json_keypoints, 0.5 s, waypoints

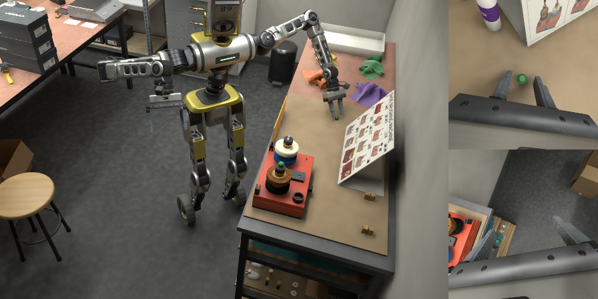R 442 -398 351, 55 -15 -82, -25 -97 0, 110. L 317 544 44, 57 0 -82, 1 -100 1, 42. Base. Camera 1479 -720 1232, -65 35 -67, 44 90 3
{"right": {"points": [375.1, -380.9, 449.1, 458.1, -335.6, 350.6, 425.0, -461.3, 350.7]}, "left": {"points": [248.1, 544.0, 142.8, 316.7, 512.9, 44.5, 316.3, 574.6, 44.0]}, "base": [0.0, 0.0, 0.000]}

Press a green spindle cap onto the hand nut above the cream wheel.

{"right": {"points": [374.8, -381.2, 449.1, 457.9, -335.9, 350.6, 424.7, -461.6, 350.7]}, "left": {"points": [253.6, 544.3, 126.1, 322.3, 513.5, 27.7, 321.8, 575.2, 27.4]}}
